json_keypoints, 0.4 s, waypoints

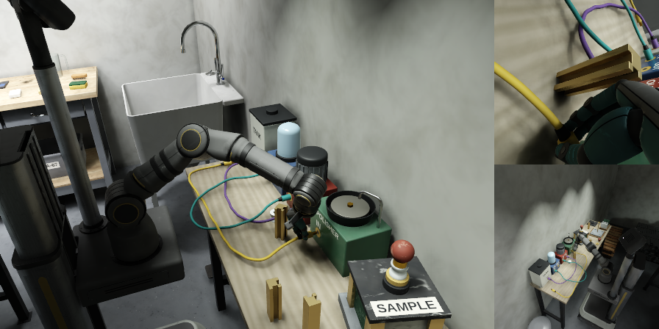R 506 -170 51, 24 -14 -96, -11 98 -17, 12, tips 12 27 104, 17 51 106, 4 52 105. Base. Camera 126 -923 766, 25 83 -50, 95 -32 -5
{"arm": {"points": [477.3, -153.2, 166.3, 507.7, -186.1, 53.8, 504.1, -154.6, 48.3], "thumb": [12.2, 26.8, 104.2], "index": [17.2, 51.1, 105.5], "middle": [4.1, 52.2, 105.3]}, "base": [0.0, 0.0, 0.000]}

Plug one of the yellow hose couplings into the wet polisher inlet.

{"arm": {"points": [491.0, -153.1, 165.6, 520.6, -180.3, 52.1, 518.4, -160.8, 48.6], "thumb": [15.4, 43.8, 99.2], "index": [17.3, 43.0, 102.4], "middle": [4.3, 46.0, 103.1]}, "base": [0.3, 0.0, 0.000]}
